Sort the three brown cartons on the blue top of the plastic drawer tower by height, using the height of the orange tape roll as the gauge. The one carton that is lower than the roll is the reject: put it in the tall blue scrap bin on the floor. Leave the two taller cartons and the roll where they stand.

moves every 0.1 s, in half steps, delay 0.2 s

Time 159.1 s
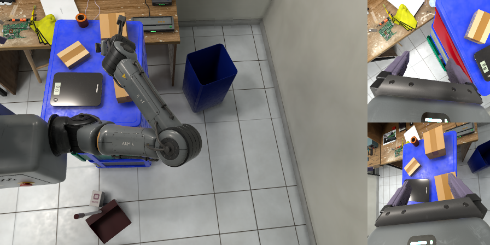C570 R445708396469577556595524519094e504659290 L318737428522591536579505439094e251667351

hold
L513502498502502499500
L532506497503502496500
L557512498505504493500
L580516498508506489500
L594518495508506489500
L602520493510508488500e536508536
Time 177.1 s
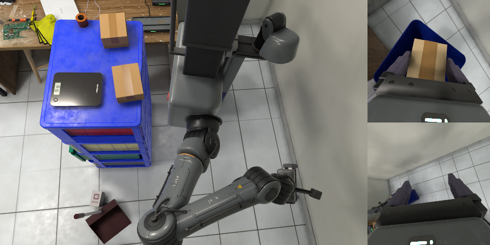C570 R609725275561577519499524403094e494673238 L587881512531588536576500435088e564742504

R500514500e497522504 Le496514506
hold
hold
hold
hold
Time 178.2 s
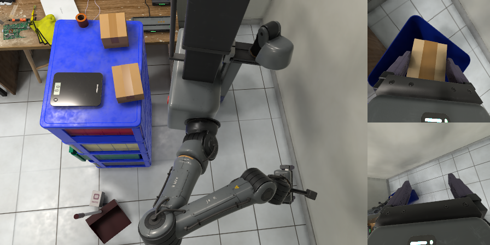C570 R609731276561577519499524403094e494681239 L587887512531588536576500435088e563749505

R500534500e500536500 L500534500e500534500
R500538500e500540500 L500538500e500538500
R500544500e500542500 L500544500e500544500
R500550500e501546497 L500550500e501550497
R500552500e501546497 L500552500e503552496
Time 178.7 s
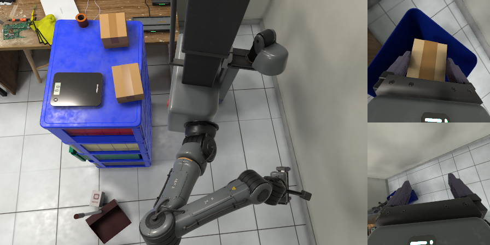C570 R609739275561577519499524403094e494689239 L587895512531588536576500435088e563757505

R500548500e499544498 L500546500e501546497
R500542500e500542500 L501540502e500540500
R500540500e500542500 L501538502e500538500
R500540500e500540500 L500538500e500540500
R500538500e498538501 L500538500e498538501
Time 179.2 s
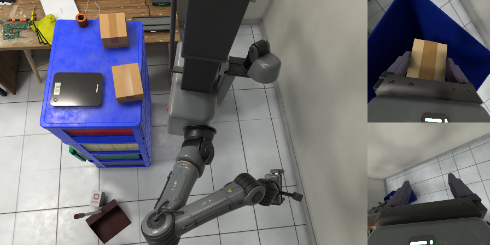C570 R609752275561577519499524403094e494702238 L587908512531588536576500435088e564770504

R500540500e500540500 L500540500e500540500
R500542500e500542500 L498540501e500540500
R500542500e500542500 L500538500e498540501
R500542500e500540500 L500540500e500540500
R500540500e500540500 L500540500e500540500
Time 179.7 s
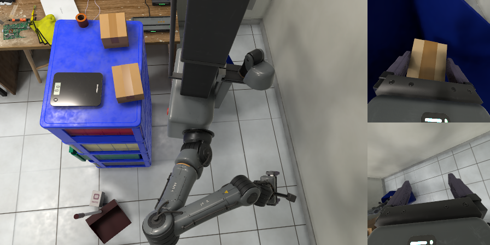C570 R609763275561577519499524403094e494713238 L587920512531588536576500435088e564782504

R500538500e500540500 L500538500e500540500
R500538500e500540500 L500538500e500538500
R501540502e500538500 L500538500e500538500
R501540502e500538500 L500538500e498538501
R500538500e498540501 L500538500e498538501
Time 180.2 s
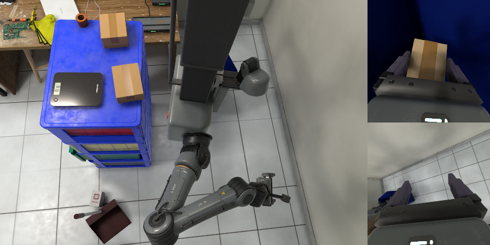C570 R609774275561577519499524403094e494724238 L587931512531588536576500435088e564793505

R498542501e498542501 L500542500e500542500
R500542500e500542500 L500540500e500542500
R500540500e500540500 L500538500e500538500
R500538500e500538500 L501536502e500538500
R500538500e500538500 L501538502e500538500
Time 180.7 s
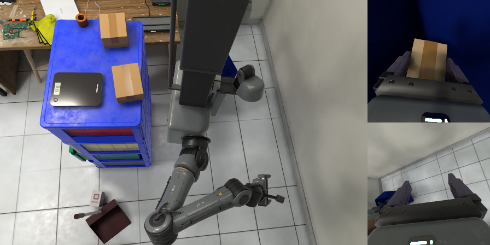C570 R609786276561577519499524403094e494735238 L587942512531588536576500435088e564804505

R500540500e500540500 L500540500e500542500
R500540500e500540500 L499540498e500540500
R500540500e500540500 L500540500e500540500
R500538500e500540500 L500538500e498538501
R500540500e500540500 L500538500e498538501
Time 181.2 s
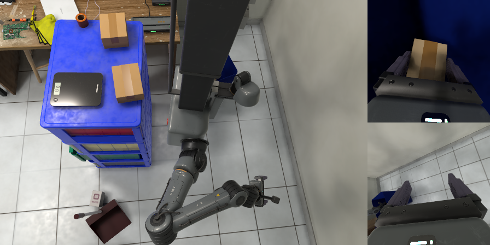C570 R608797275561577519499524403094e494746238 L587953512531588536576500435088e564815504

R500540500e500540500 L498538501e500538500
R500540500e500540500 L500540500e500540500
R500538500e500540500 L500538500e500538500
R500540500e500538500 L500538500e500538500
R501538502e500538500 L501536502e500538500
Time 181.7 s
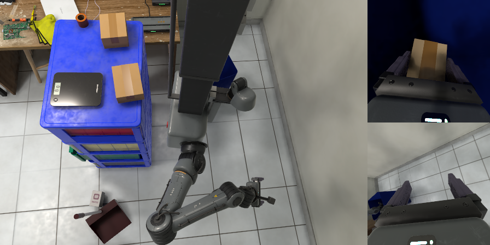C570 R608808275561577519499524403094e494757238 L587964512531588536576500435088e563826505

R500538500e500538500 L500536500e498538501
R500538500e500538500 L500538500e500538500
R500538500e500538500 L500538500e500538500
R500538500e500538500 L500536500e500538500
R500536500e500538500 L500536500e498536501
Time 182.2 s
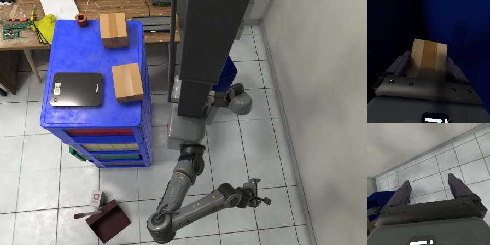C570 R608817275561577519499524403094e494768238 L587973512531588536576500435088e563836505

R500534500e499536503 L501532502e499534503
R500528500e497534504 L500526500e496528506
R501520502e499526503 L500520500e496520504
R501514502e500516500 L498514501e498516501
R500508500e500508500 L500508500
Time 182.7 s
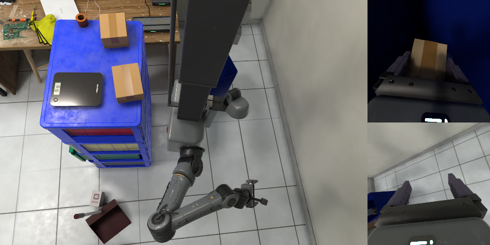C570 R608828275561577519499524403094e493778239 L587984512531588536576500435088e563846505

hold
hold
hold
hold
L502522499
L504548496500502500500
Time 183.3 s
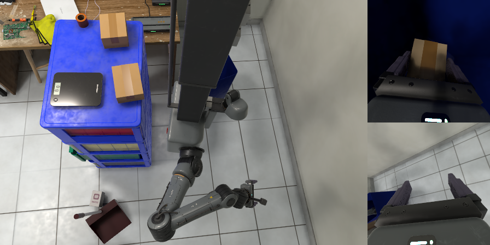C570 R608830275561577519499524403094e493780239 L587986512531588536576500435088e563848505

L507570492
L506582490498502501500
L506586490498502501500
L505584493499502503500
L504576496501502502500
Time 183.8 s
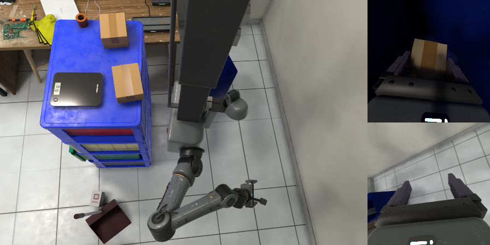C570 R609830275561577519499524403094e493780239 L589999511531589535575500434088e567861498

L504562496500502500500
L504546496500502500500
L502530499
L503514501
L501502502
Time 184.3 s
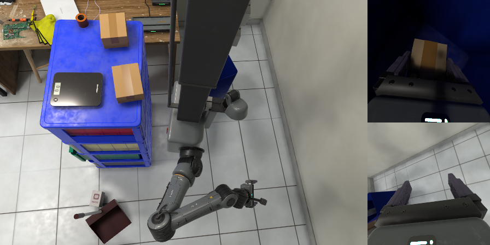C570 R608830275561577519499524403094e494780239 L590999509531589533573500432088e566880483

hold
hold
L500500500
hold
L499500498500500500510
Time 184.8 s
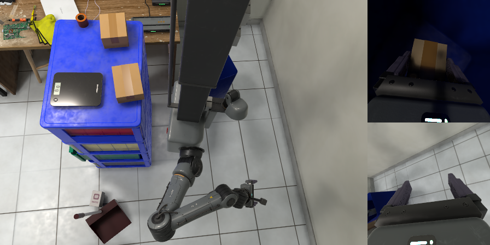C570 R609830276561577519499524403094e493780239 L590999509531589534573500432088e565883481

L500500500
hold
hold
L500498500
L500494500
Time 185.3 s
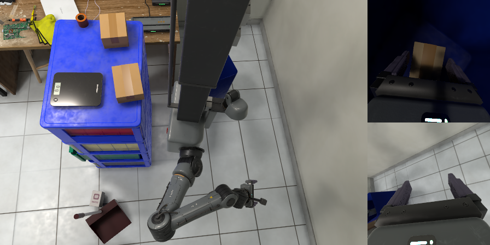C570 R608830276561577519499524403094e493780239 L590999509531589534573500432094e565883481

L498484501498500501500e512480514
L499468503496500502500
L500448504497500504500
L496428506497500504500
L495414507496500504500
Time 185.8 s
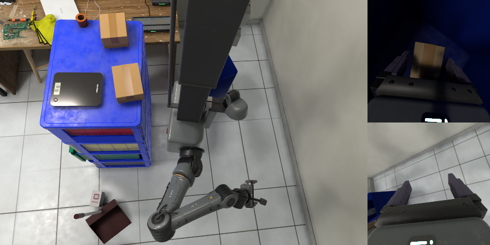C570 R608830275561577519499524403094e494780239 L590999509531589533573500432094e567878485

L494406505494500505500
L493402504494500505500
L495400503494500505500
L496400504494500505500
L496400504494500505500
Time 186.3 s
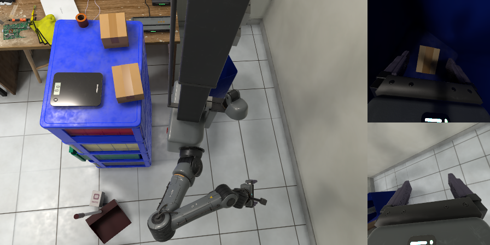C570 R609830276561577519499524403094e494780239 L588993511526592529573500432094e566853502

L496400504494500505500
L496400504494500505500
L495398507494500505500
L495400507494500505500e421424508
L496400504494500505500e420432500
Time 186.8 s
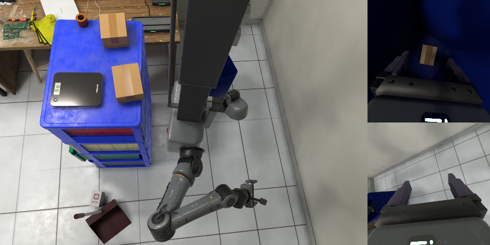C570 R609830276561577519499524403094e493780239 L587966512522594524574500432094e551827512

L495400503494498505500e428436494
L494398505494498505500
L496398506494500505500
L495400507494500505500
L495400507494500505500
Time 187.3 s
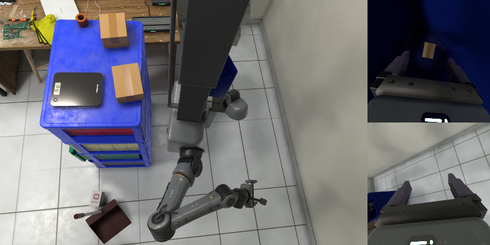C570 R608830275561577519499524403094e493780239 L585937513518597519574500433094e531808511

L495398507495500507500e451460478
L495398507495498507500
L496398506494498505500
L496398506494500505500
L496410506494500505500
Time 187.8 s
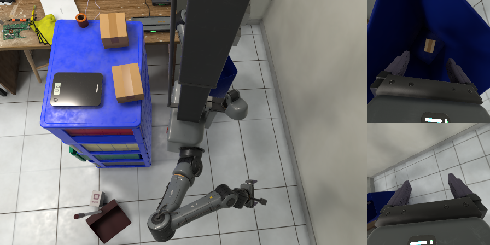C570 R608830276561577519499524403094e494780239 L584909514513598514574500433094e516795505

L496430504496498504500e486484485
L499456503497498504500e492492493
L501482502
hold
hold
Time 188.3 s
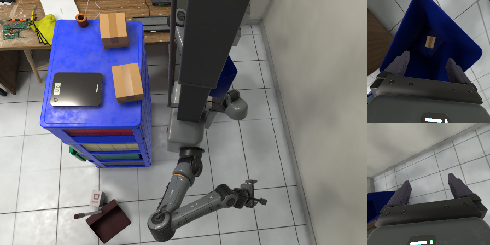C570 R608830276561577519499524403094e494780239 L583889515510599510575500433094e510788500

hold
hold
hold
hold
hold
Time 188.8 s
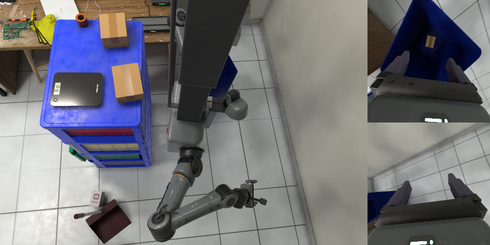C570 R608830276561577519499524403094e494780239 L583888515509599510575500434094e510787500

hold
hold
hold
hold
hold
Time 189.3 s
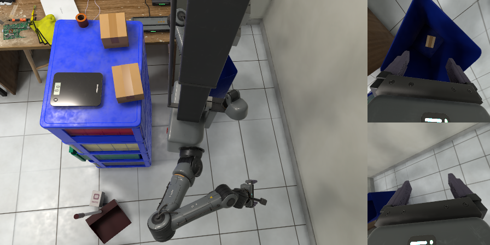C570 R608830276561577519499524403094e494780239 L583888515509599510575500434094e510787500

done
